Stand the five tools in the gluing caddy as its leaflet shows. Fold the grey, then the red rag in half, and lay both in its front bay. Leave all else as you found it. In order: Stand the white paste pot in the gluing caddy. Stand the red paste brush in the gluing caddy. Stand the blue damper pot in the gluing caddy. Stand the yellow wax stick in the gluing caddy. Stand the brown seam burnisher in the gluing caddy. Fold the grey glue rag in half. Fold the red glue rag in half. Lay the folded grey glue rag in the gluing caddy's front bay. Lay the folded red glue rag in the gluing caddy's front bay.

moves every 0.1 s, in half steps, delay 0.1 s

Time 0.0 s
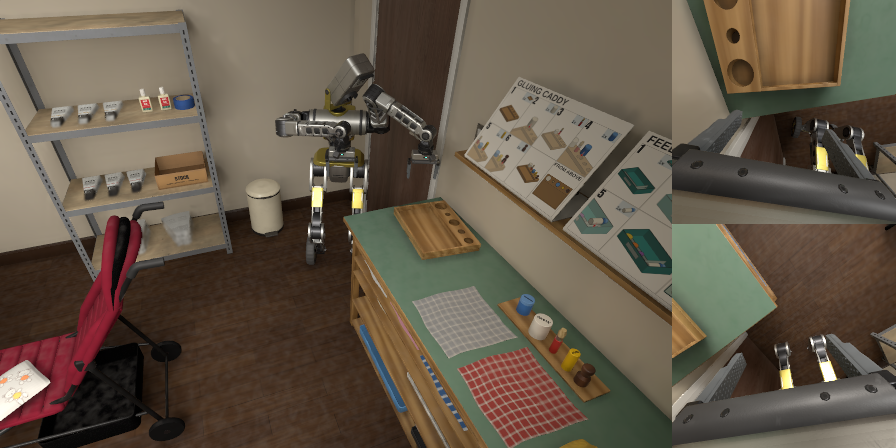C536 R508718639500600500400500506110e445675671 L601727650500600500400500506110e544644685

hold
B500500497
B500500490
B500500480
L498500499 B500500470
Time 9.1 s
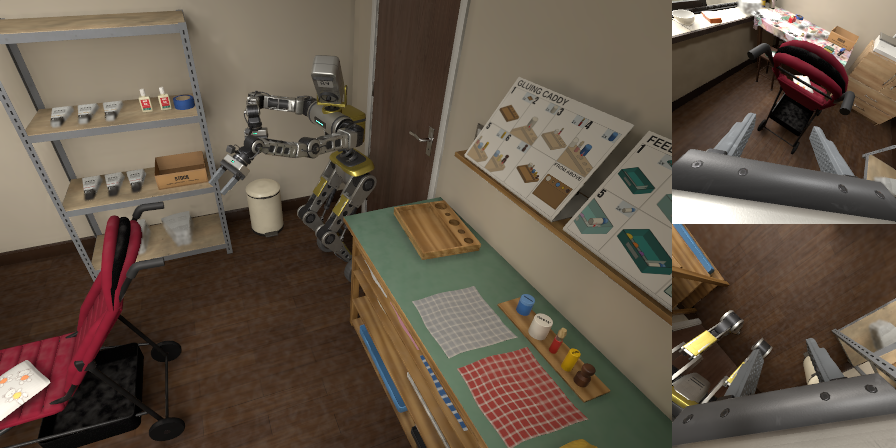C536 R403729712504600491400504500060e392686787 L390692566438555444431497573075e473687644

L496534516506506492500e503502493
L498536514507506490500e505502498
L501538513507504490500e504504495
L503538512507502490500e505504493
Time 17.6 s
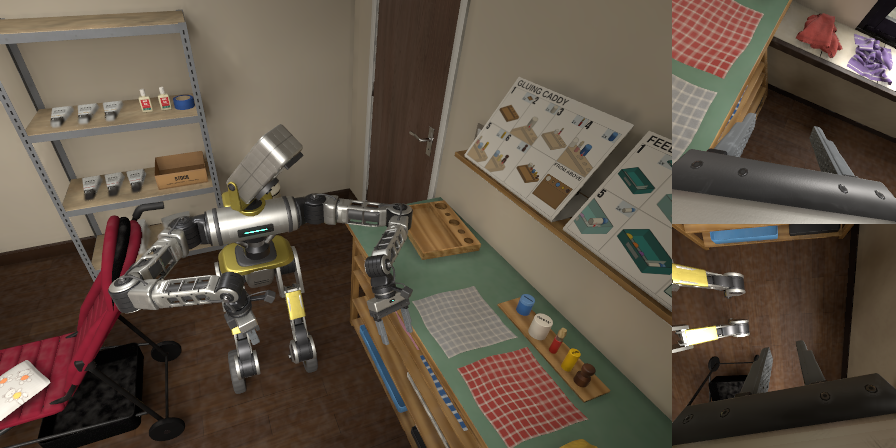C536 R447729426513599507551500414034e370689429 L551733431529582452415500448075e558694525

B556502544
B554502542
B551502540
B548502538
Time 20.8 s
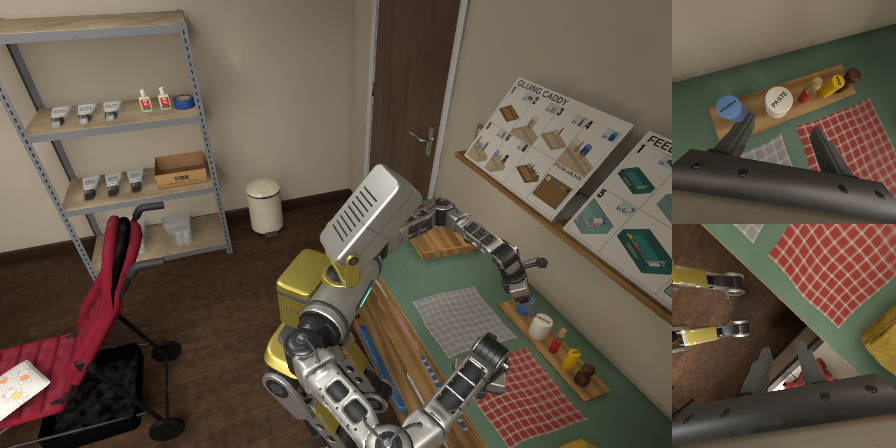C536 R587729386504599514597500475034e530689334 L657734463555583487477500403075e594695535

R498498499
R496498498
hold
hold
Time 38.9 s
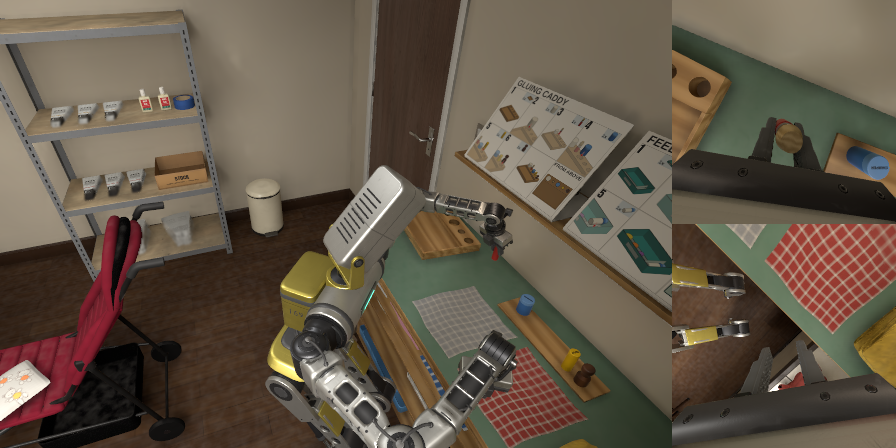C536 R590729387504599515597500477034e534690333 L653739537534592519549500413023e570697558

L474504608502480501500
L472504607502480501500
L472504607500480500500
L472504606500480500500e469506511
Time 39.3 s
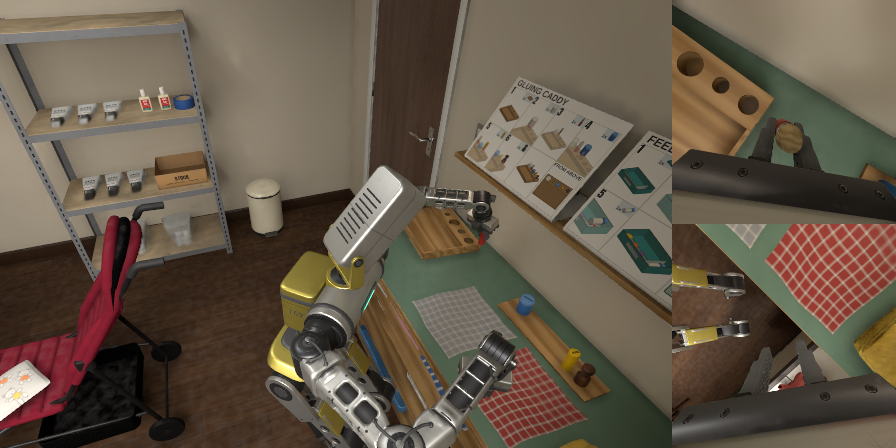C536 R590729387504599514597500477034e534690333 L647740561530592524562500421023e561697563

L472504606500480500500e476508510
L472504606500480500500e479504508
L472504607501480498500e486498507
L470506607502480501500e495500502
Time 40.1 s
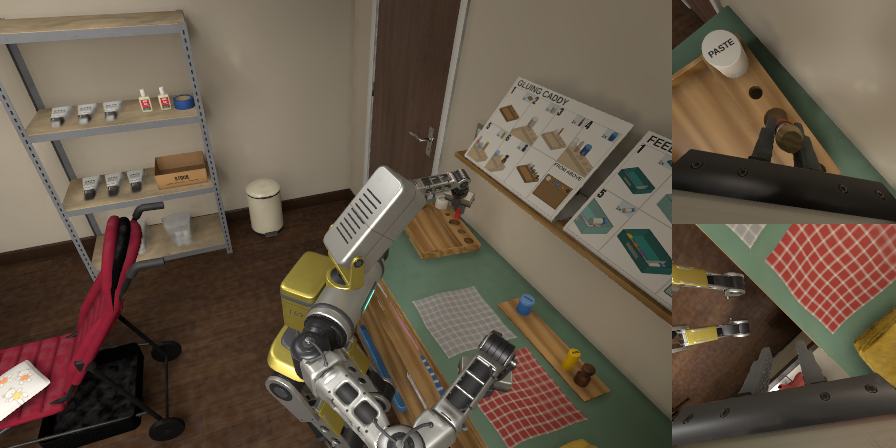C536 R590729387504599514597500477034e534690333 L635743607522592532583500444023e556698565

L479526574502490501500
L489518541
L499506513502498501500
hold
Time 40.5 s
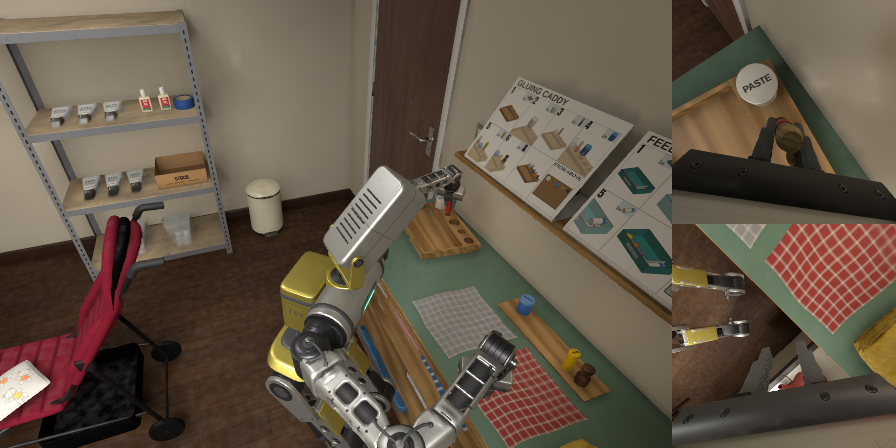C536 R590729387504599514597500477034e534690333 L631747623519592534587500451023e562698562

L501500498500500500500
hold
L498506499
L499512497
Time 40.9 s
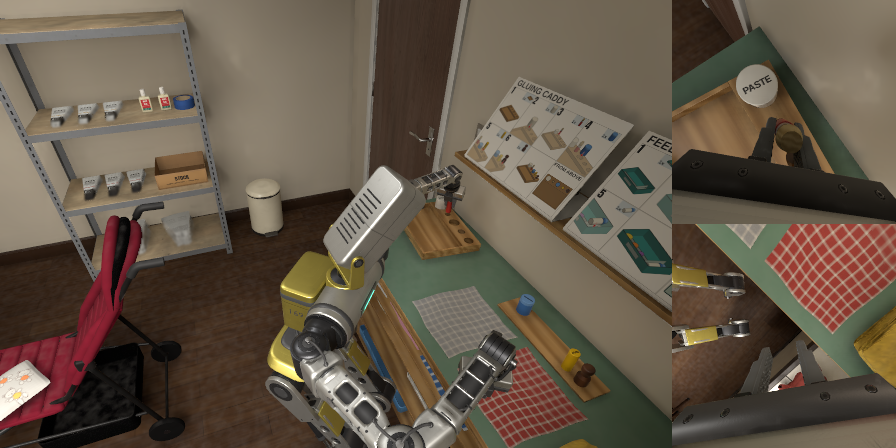C536 R590729387504599514597500477034e534690333 L631747623519592534588500452023e562698562

L501514498
L501516498
L500520500
L500524500
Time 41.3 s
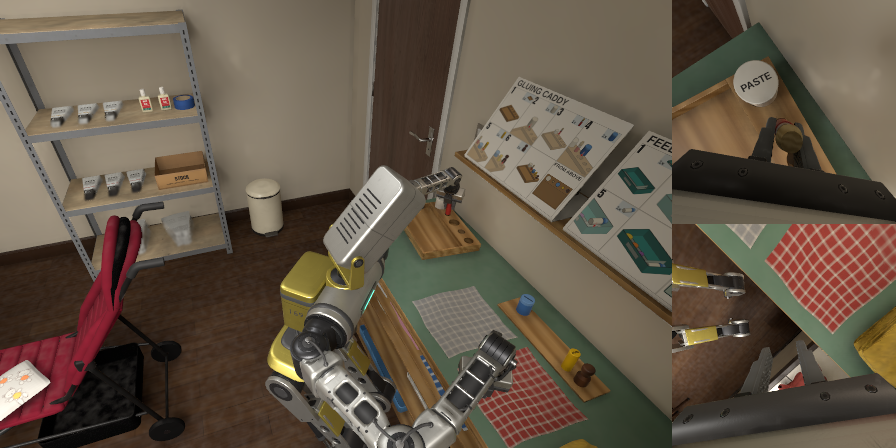C536 R590729387504599514597500477034e534690333 L631749623519592534588500452023e561698563

L500526500
L501526498
L501516498
L500506500
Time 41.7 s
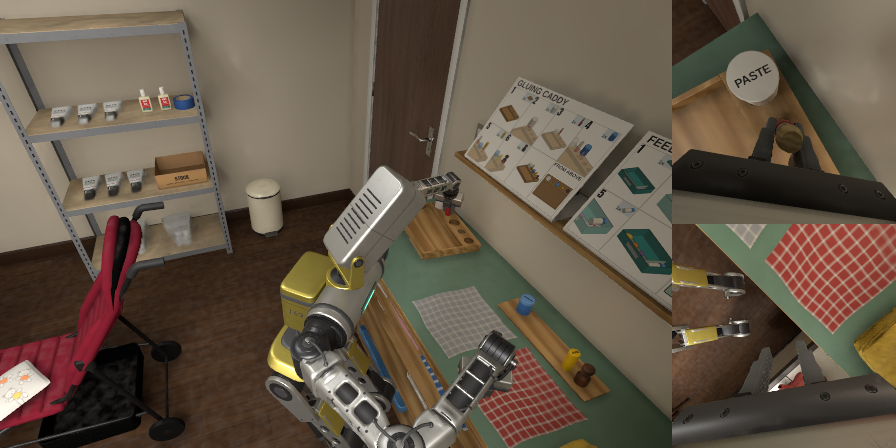C536 R590729387504599514597500477034e534690333 L631755623519592534588500452023e562698562

hold
hold
L500500500500500500515
hold
hold
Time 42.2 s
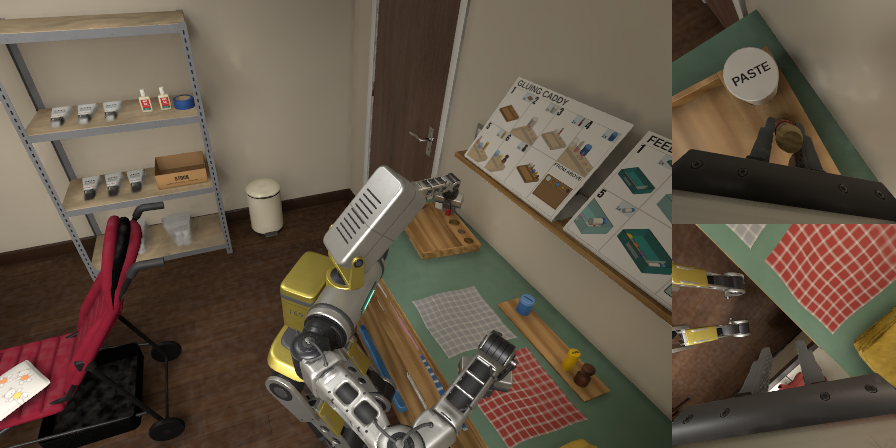C536 R590729387504599514597500477034e534690333 L631756622519592534588500452038e562698562

hold
L497484492
L492454479
L492434457500502500503
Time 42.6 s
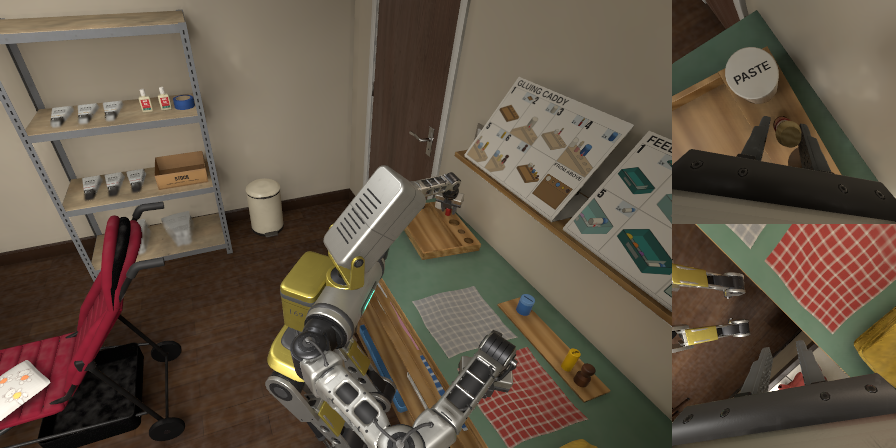C536 R590729387504599514597500477034e534690333 L631754621519592534588500452038e561698563

L499434432500508500500
L510450411500514500500e462502512
L517474399500518500500e473504508
L524492393500520500503e487502505
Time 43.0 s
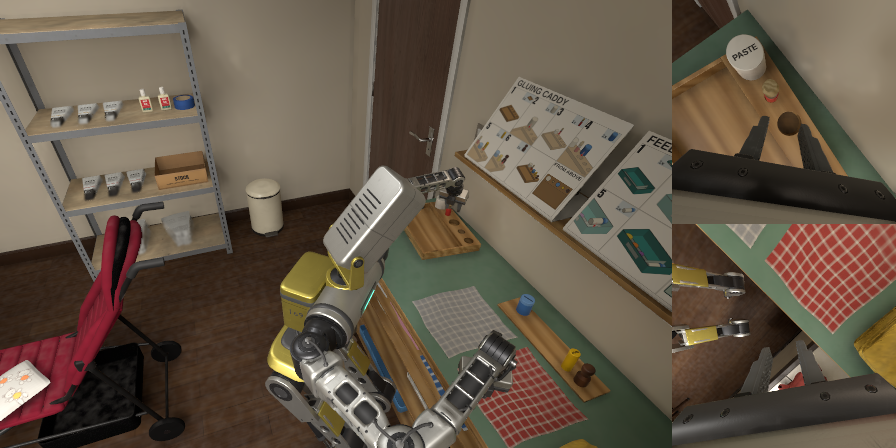C536 R590729387504599514597500477034e534690334 L631741606522592533584500445041e551697566

L526500392497522501500e500502500
L529500391497522501503
L529500391499522502500
L529500391500520500500
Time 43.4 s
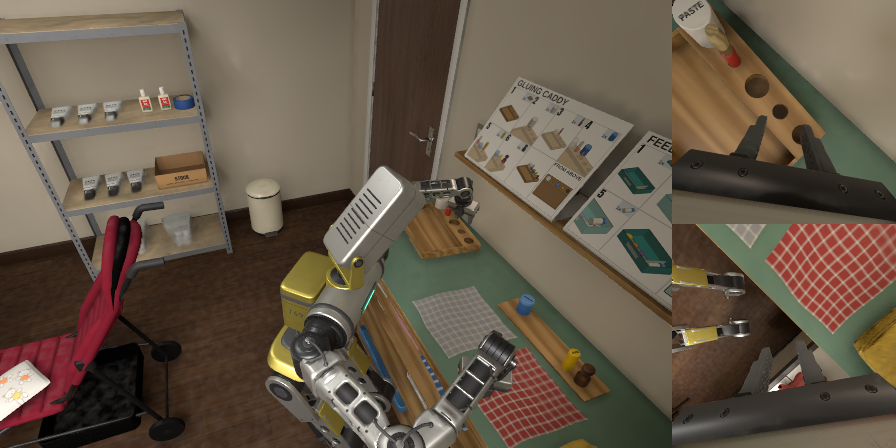C536 R590729387504599514597500477034e534690333 L636741585526592530576500434047e550698566

L527500390498520499500
L526498392498522499504
L526498392499522502500
L528500393499520502503
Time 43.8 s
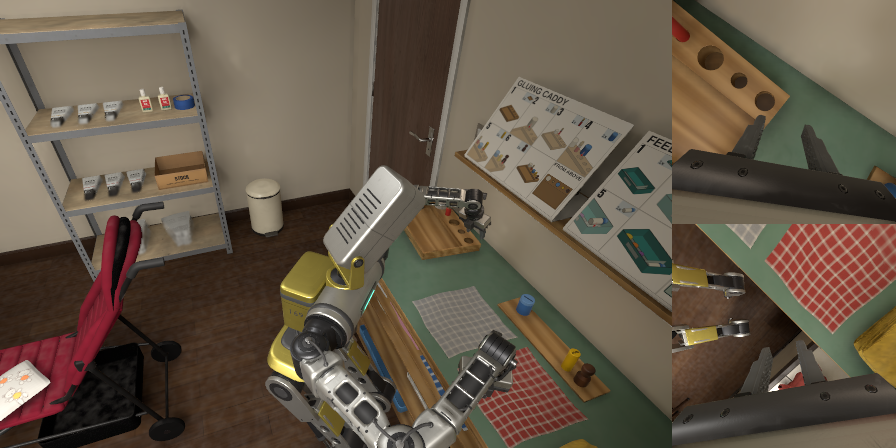C536 R590729387504599514597500477034e534690333 L642740559531592525563500422051e555697565

L528500393500520500500
L526498392500520500500
L526498392498522499500
L526498392498522499504
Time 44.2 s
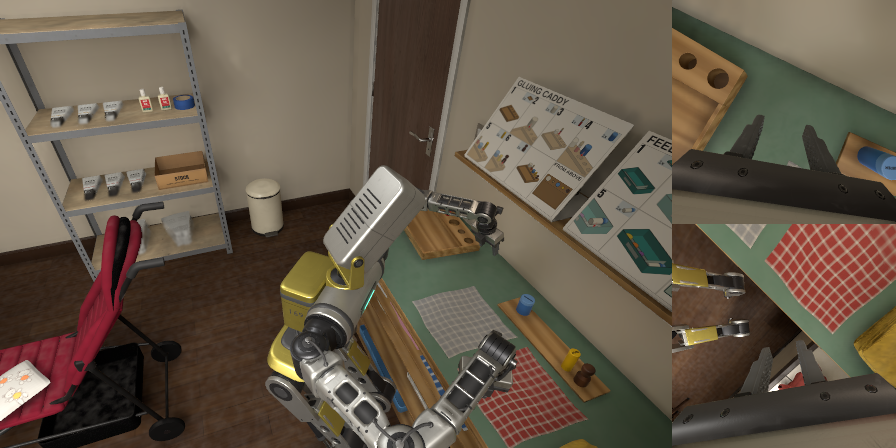C536 R590729387504599514597500477034e534690333 L648740535534592520550501414054e566697560

L526498392500520500500
Re498500499 L526498392500520500503e561494459
L526498392500520500500
L526496392500520500500
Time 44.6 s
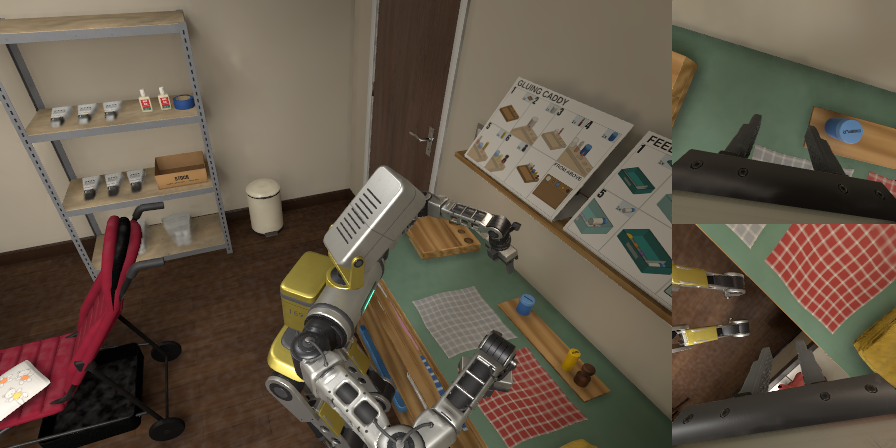C536 R590729387504599514597500477034e534690333 L654739511536592514536500407061e579697553

L526500394499522502500
L524498402498520499503
L520498417498516499500
L513500445500510500500
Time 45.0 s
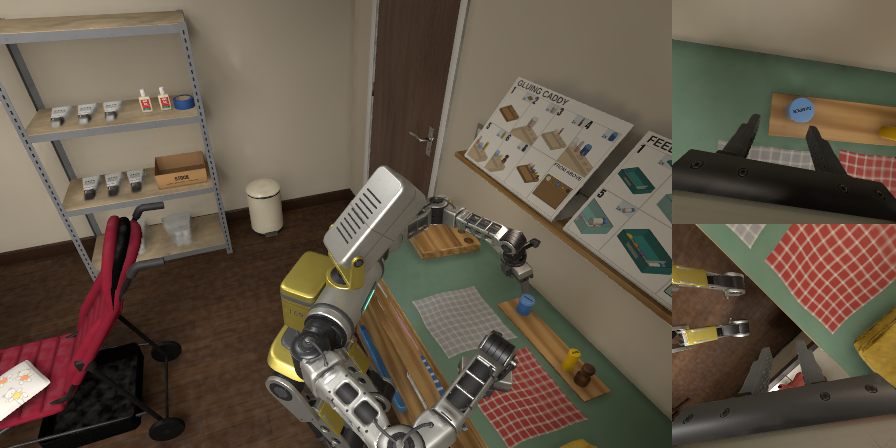C536 R590729387504599514597500477034e534690333 L659739489538592509522500402064e591697541

L506500476
hold
hold
hold
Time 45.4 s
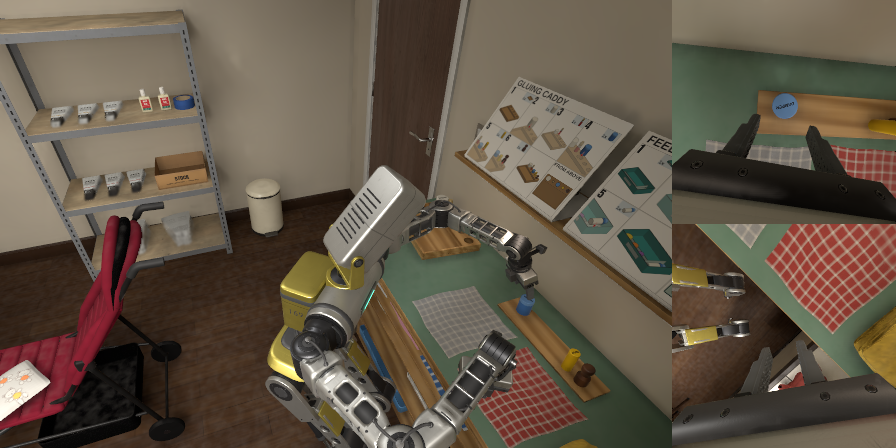C536 R590729387504599514597500477034e534690333 L660739484538592508519500402064e595697536

L512528503
L525554506
L530564506e506514492
L526562505e507510490
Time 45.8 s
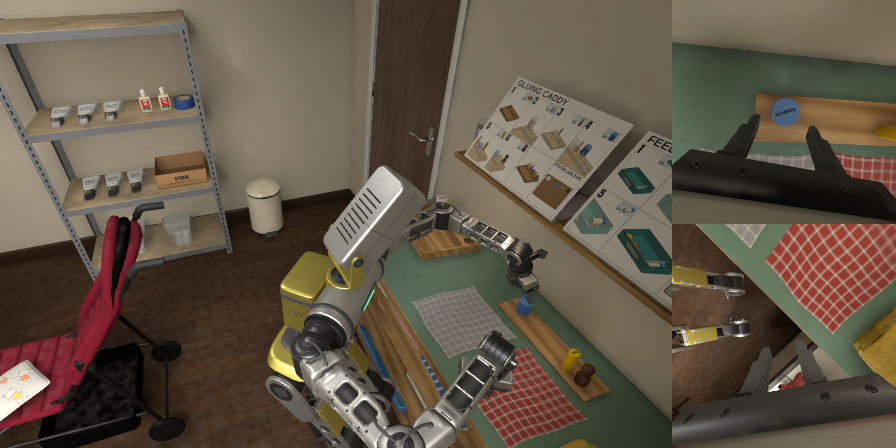C536 R590729387504599514597500477034e534690333 L664746485538592508519500402064e595699535

L524558504e507514488
L522554505
L514532504
L504512502
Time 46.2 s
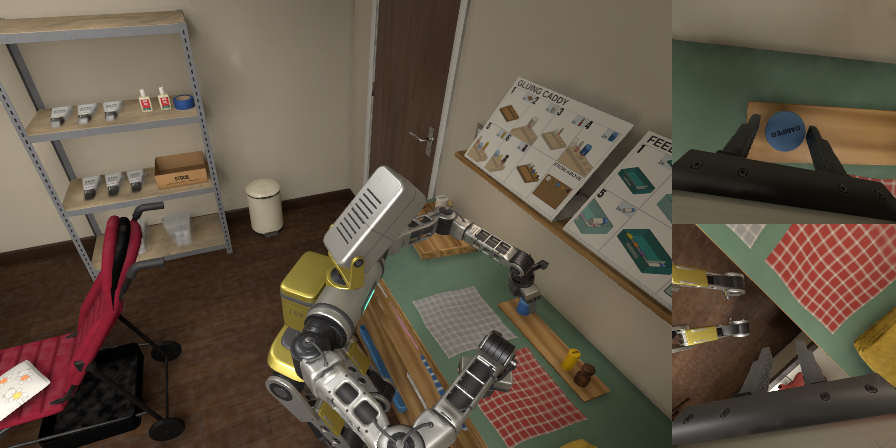C536 R590729387504599514597500477034e534690333 L669758486538592508519500402064e597702533

L500500500
L500500500500500500496
hold
L500500500500500500496
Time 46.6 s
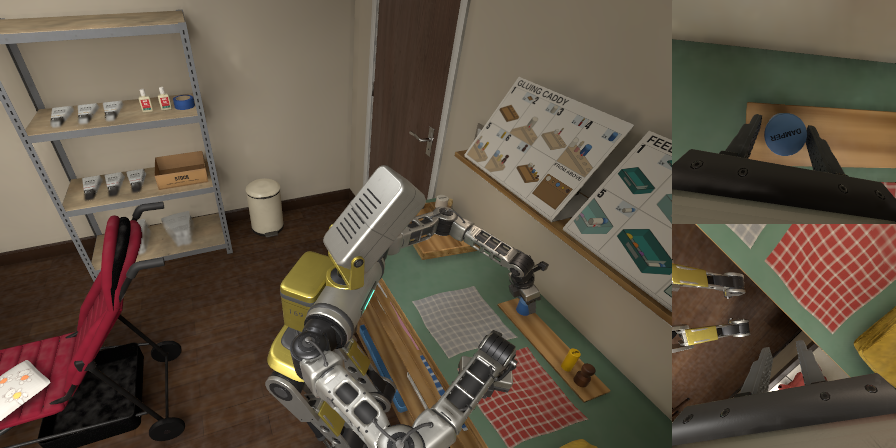C536 R590729387504599514597500477034e534690333 L669759486538592508519500402060e597703532

hold
L500500500500500500496
hold
L500500500500500500496
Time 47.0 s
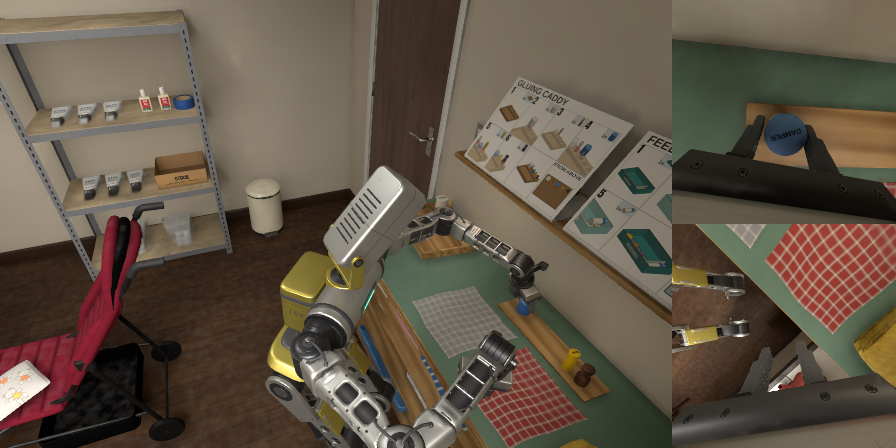C536 R590729387504599514597500477034e534690333 L669759486538592508519500402052e597703532

hold
L500500500500500500496
hold
L500500500500500500496
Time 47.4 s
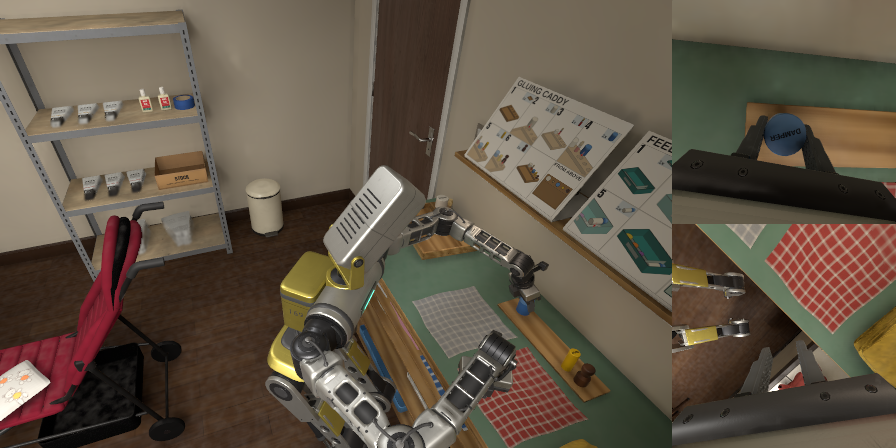C536 R590729387504599514597500477034e534690333 L669759486538592508519500402045e597703532

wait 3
L494476519
L486456542
L481456570498492499500
L475470589500484500500
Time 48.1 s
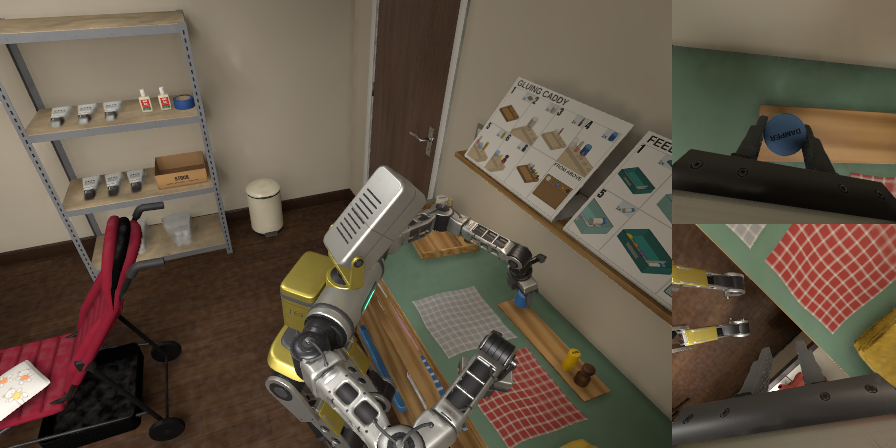C536 R590729387504599514597500477034e534690333 L667753492538592508519500402045e594701536

L474482597500482500500
L473488599500482500500
L470492600500484500500
L470494600500484500500
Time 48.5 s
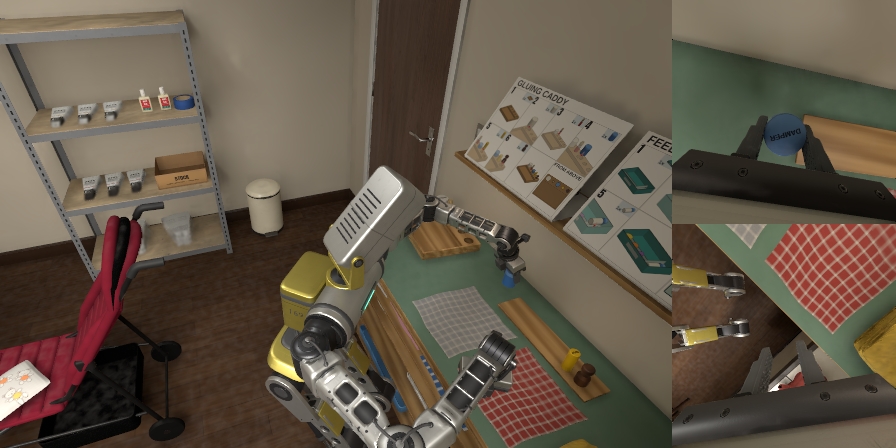C536 R590729387504599515597500477034e534690333 L662750511537592512531500405045e584700548

L473494599500486500500
L473494599502486501500
L473494599502484501500
L471494599500484500500
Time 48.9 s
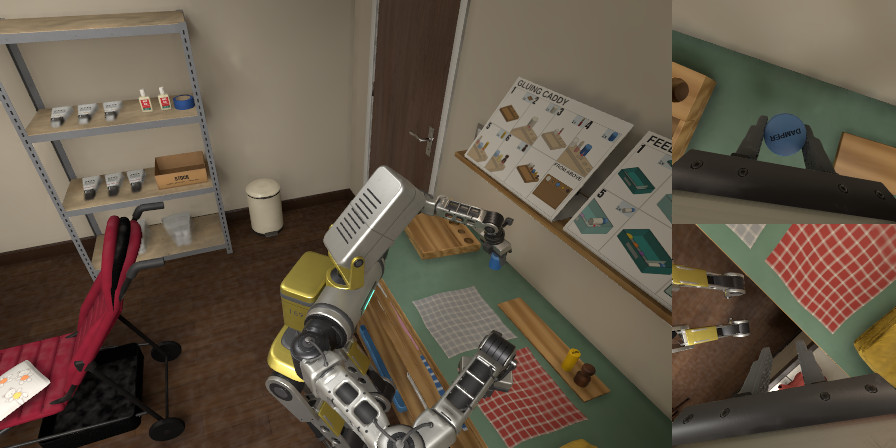C536 R590729387504599515597500477034e534690333 L655748535535592517543500410045e572698557

L470494600500486500500
L472492601500486500500
L473492599500484500500
L473492599500484500500
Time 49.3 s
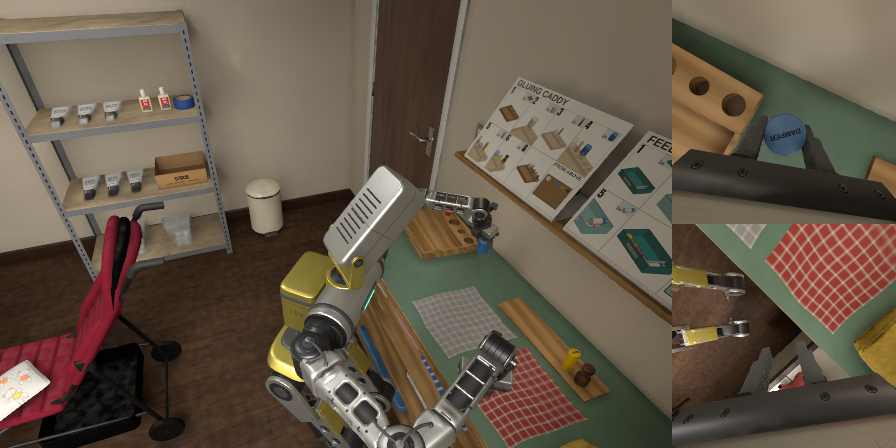C536 R590729387504599514597500477034e534690333 L650747554534592520551500414045e562697562

L470494600502486501500e469502513
L470494600502486501500
L471492599500486500500
L471492599500484500500
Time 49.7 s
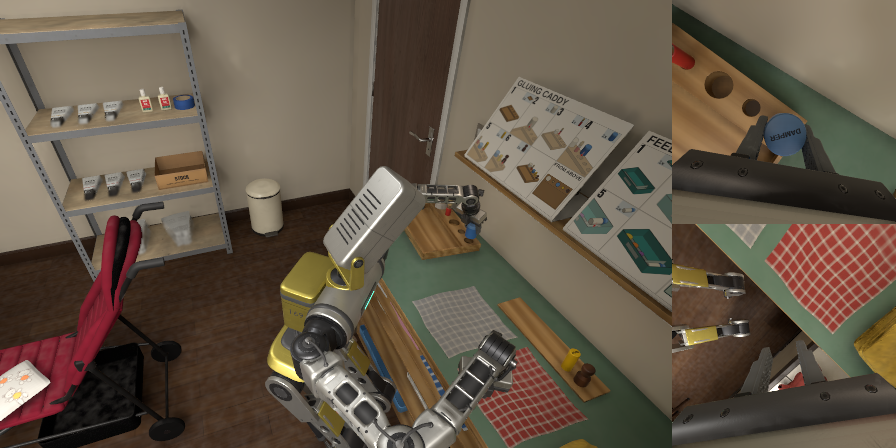C536 R590729387504599514597500477034e534690334 L643745579530592524562500421045e555697565

L471496599500482500500
L474500597503482499500
L477508586503486499500
L479516569
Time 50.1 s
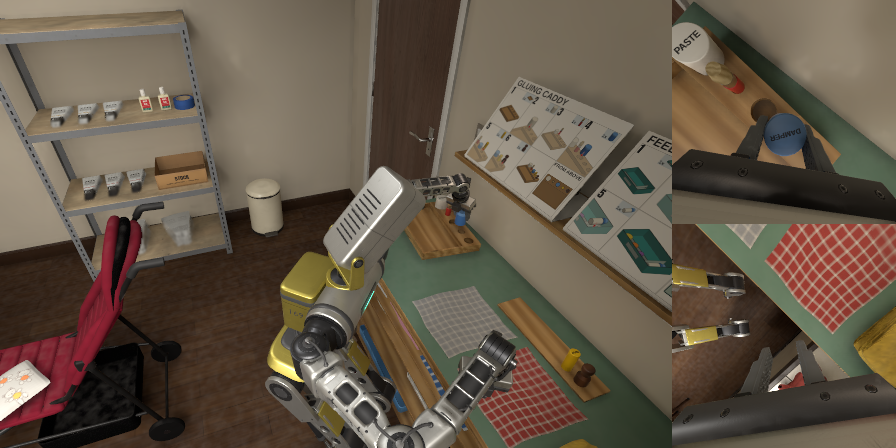C536 R590729387504599514597500477034e534690334 L637745600528592528571500430045e552696565

L488514538500498500500
L497506512
hold
hold
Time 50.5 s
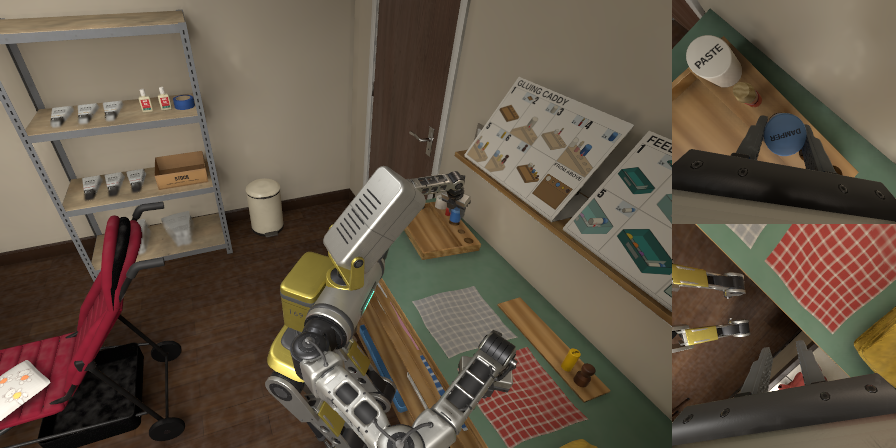C536 R590729387504599514597500477034e534690334 L635747607527592528572500431045e553696565

L500506500
L499514502
L499518502
L500516500
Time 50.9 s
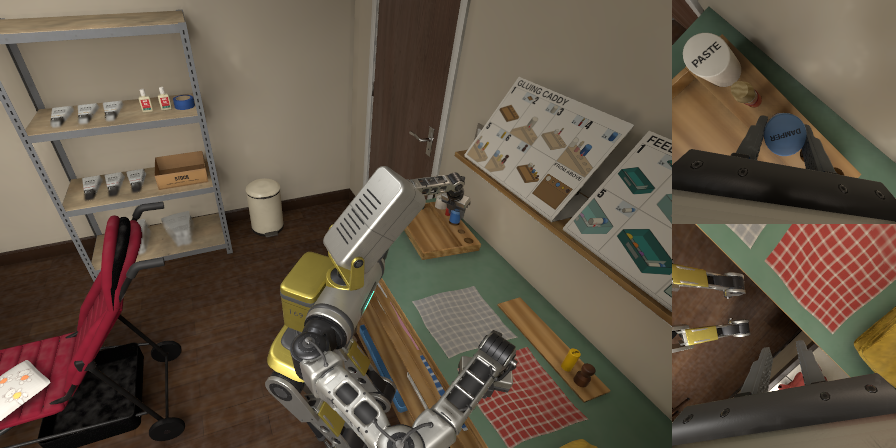C536 R590729387504599514597500477034e534690334 L635749607527592528572500431045e553696565

L500518500
L500524500
L500528500
L498526499
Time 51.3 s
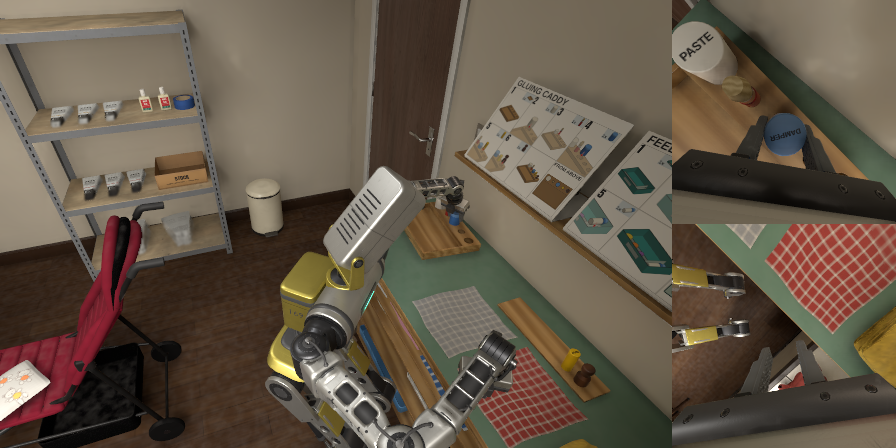C536 R590729387504599514597500477034e534690334 L635753607527592528572500431045e554697565

L498516499
hold
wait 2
L500500500500500500515
hold
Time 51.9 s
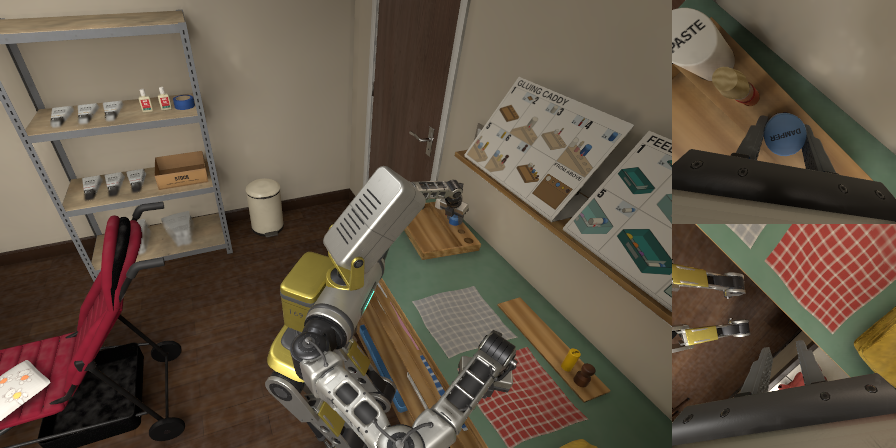C536 R590729387504599514597500477034e534690334 L635757607527592528572500431045e554697565

hold
hold
L497482492
L489452480e475500509
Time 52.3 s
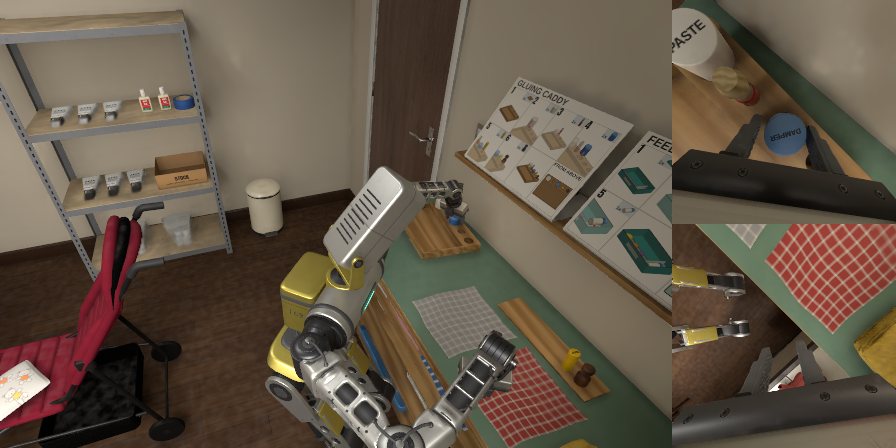C536 R590729387504599514597500477034e534690334 L635757607527592528572500431060e554697565

L486434461500504500500e466502509
L493434434500512500500
L507452412500520500500
L521474400500526500500
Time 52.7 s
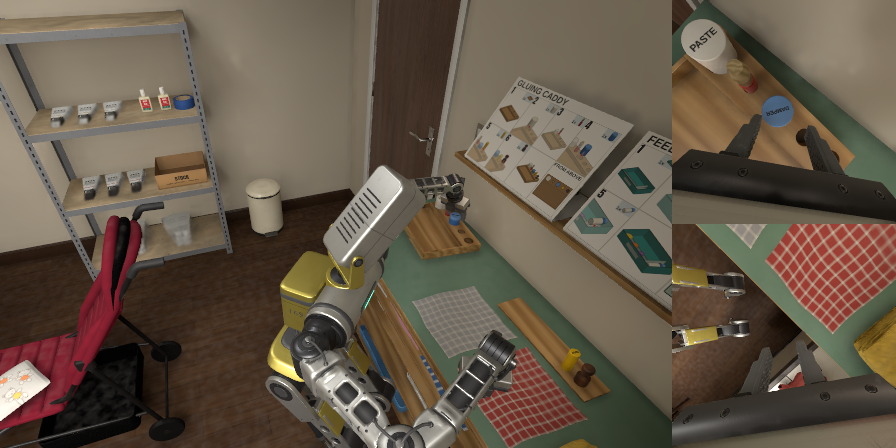C536 R590729387504599514597500477034e534690333 L633745599528592527569500428060e547697567

L528492394499528502497
L531498391499528502500
L531498391500528500500
L529498391498528499500
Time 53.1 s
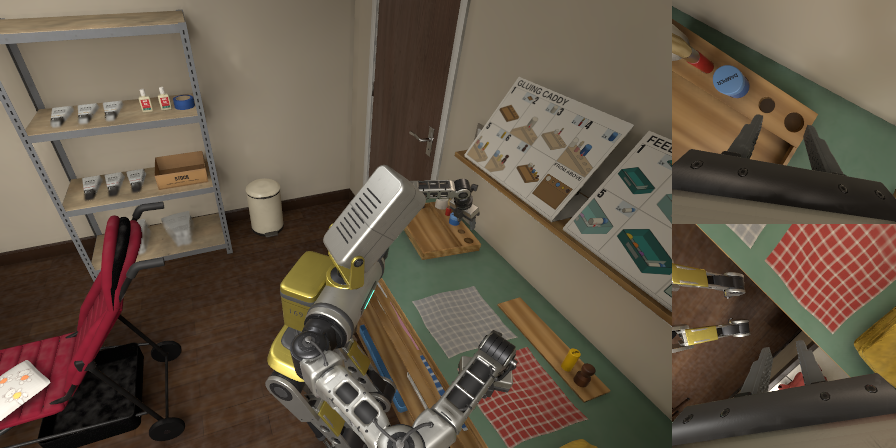C536 R590729387504599514597500477034e534690333 L638741576533592521554501416057e548696567

L529498391498530499500
L531498391500530500500
L531498391500528500500
L529498391499528502500
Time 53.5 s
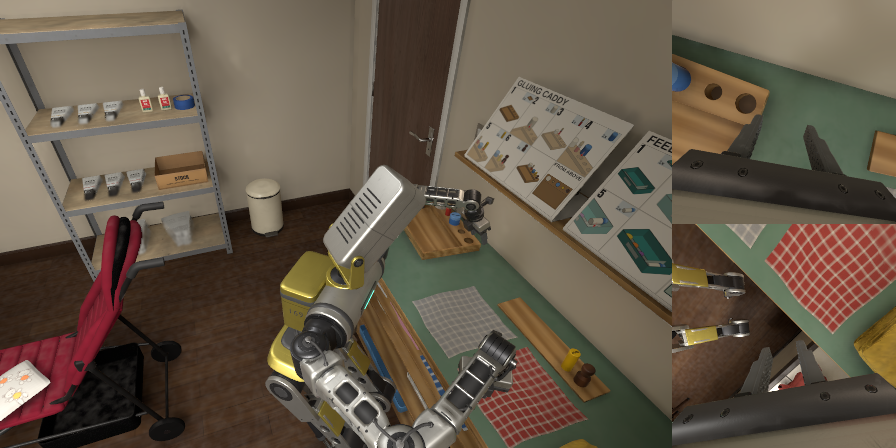C536 R590729387504599514597500477034e534690333 L644741555537592515537500407057e555696565

L528496393499528502497
L528496393498528499500
L528498393498528499500
L529498391500530500500
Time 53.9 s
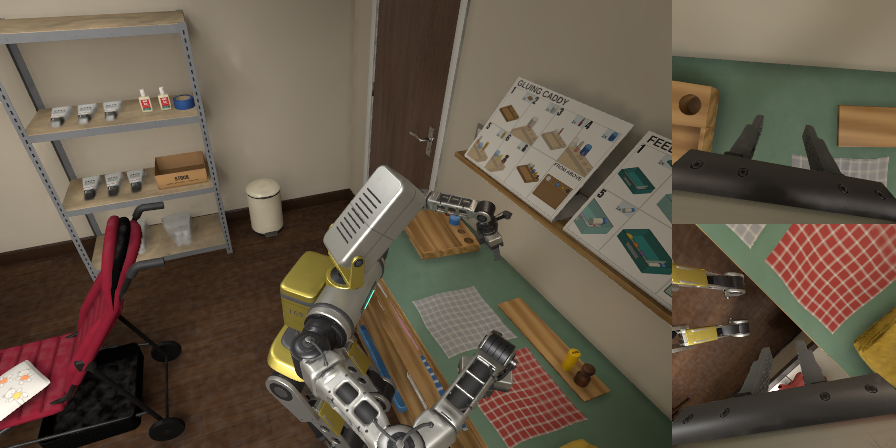C536 R590729387504599514597500477034e534690333 L651740529538592506514500401054e566697560

L529498391500530500500
Re498500499 L528496393500528500500e560500456
L528496393500528500497e560498452
L528496393498528499500e557500448
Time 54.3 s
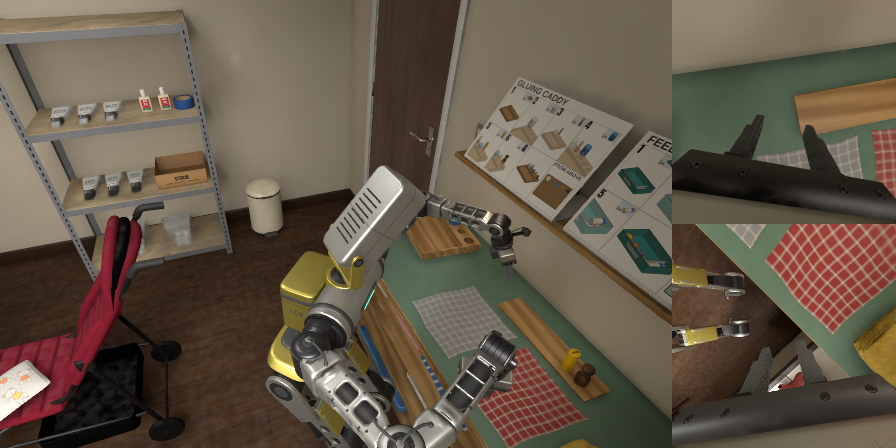C536 R590729387504599514597500477034e534690333 L657740505538592497492500400054e580698552

L528498393498528499500e557502442
L528498393501528498500e554500438
L527496390501528498500e553498431
L526496392500528500500e548500427
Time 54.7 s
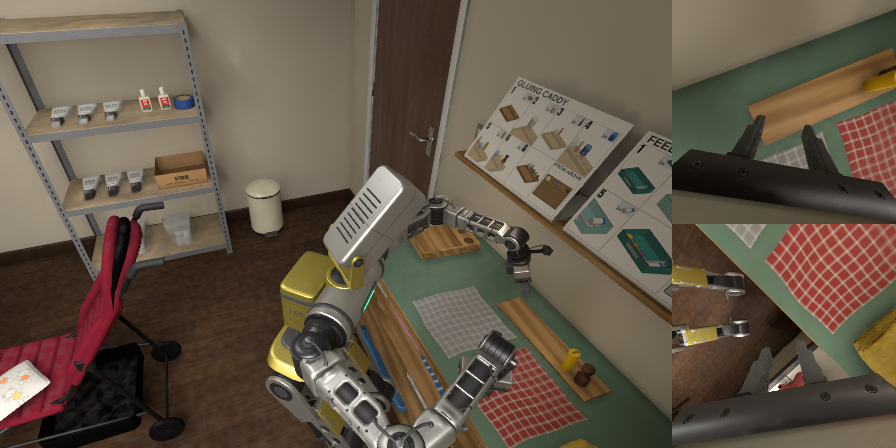C536 R590729387504599514597500477034e534690333 L662739485537592490474500404051e592698539

L526498394500528500500e546500422
L528498393498528499500e542500418
L528498393498528499497e538498412
L526496392500528500500e529498406
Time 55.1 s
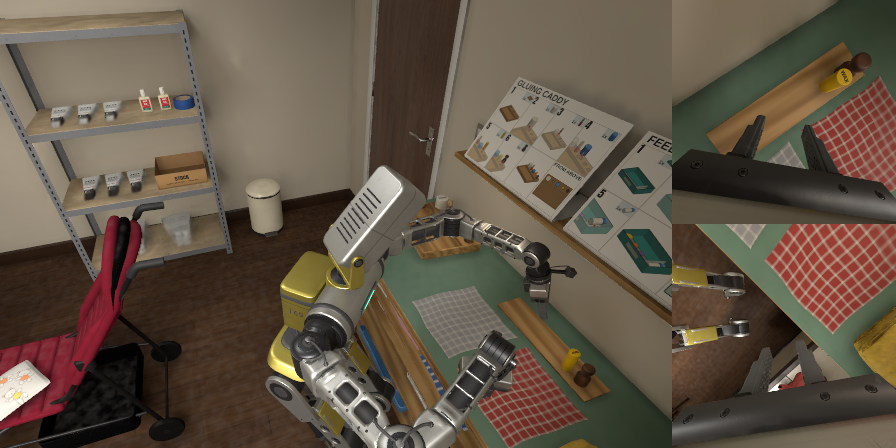C536 R590729387504599514597500477034e534690333 L668739461534592482454500411051e602698522

L522496403500526500500e523498410
L518498421501522498500e513496423
L515498450499514497500
L507498479
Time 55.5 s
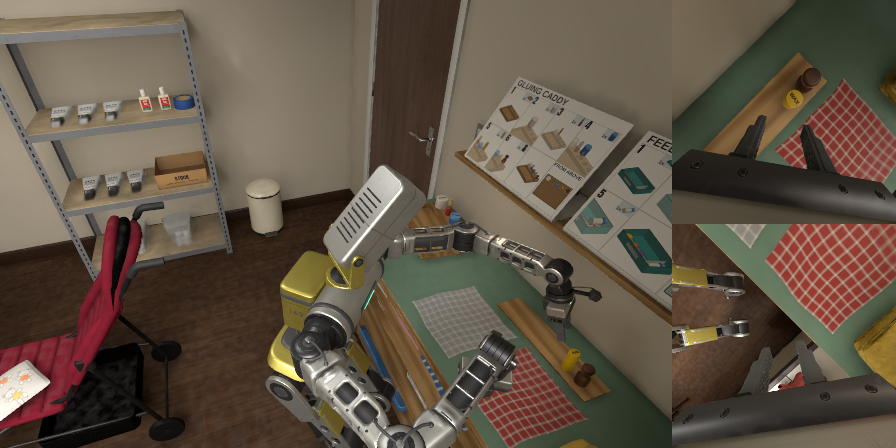C536 R590729387504599514597500477034e534689333 L674738437529592475436500424048e607697502

hold
L499500502500500500500
hold
hold
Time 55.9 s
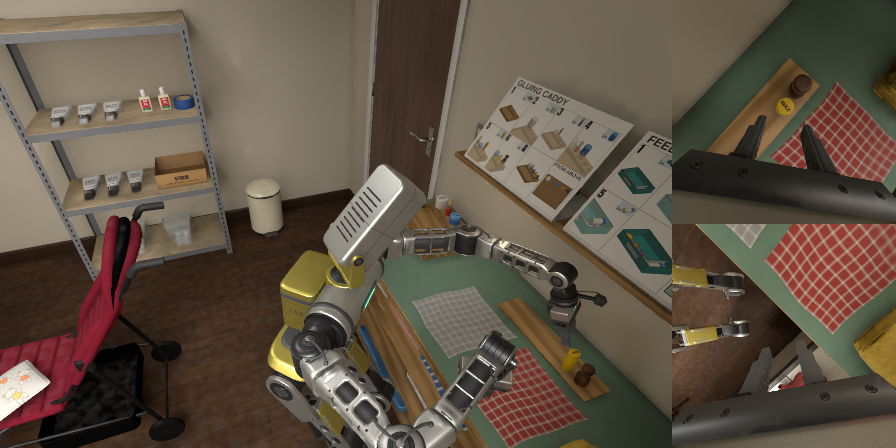C536 R590729387504599514597500477034e534689333 L674738435529592474434500425048e608697499

L509528493500502500500
L519554486500506500500
L520566483
L520562483500502500500
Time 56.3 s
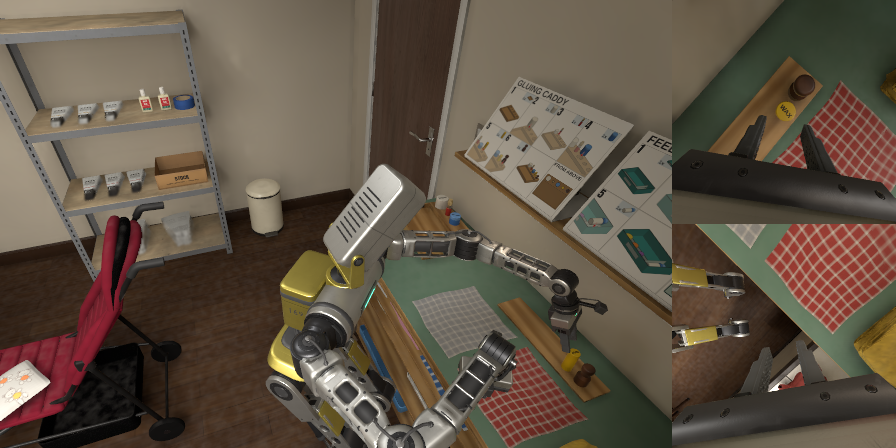C536 R590729387504599514597500477034e534689333 L677745433528592473432500427048e608700496

L519560482
L516554483
L510532491
L503510497
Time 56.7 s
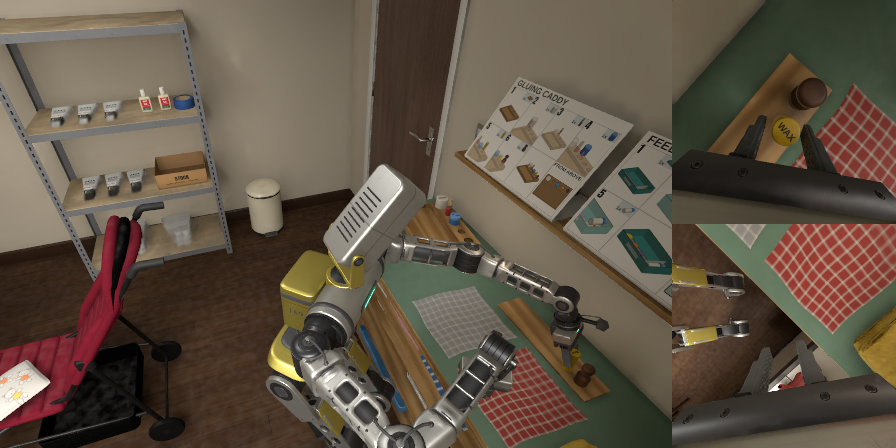C536 R590729387504599514597500477034e534689333 L680757429528592473431500427048e607705487

hold
L500498500500500500496
L500500500
hold
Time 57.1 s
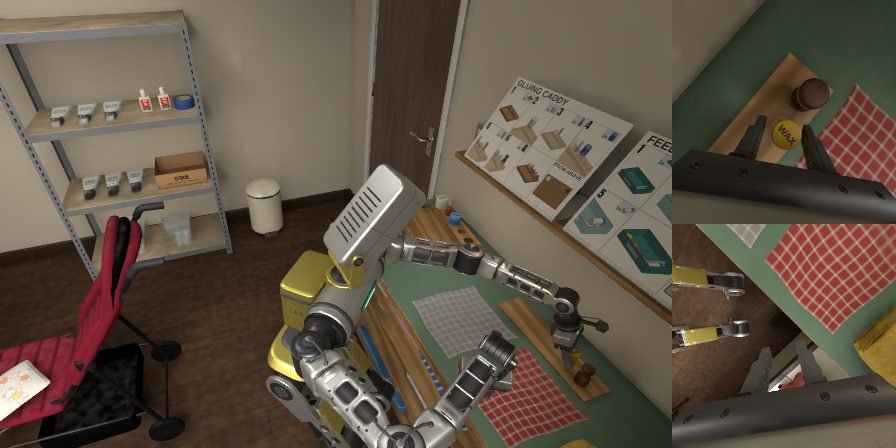C536 R590729387504599514597500477034e534689333 L681758429528592473431500427048e607706486

L500500500500500500496
hold
L500500500500500500496
hold
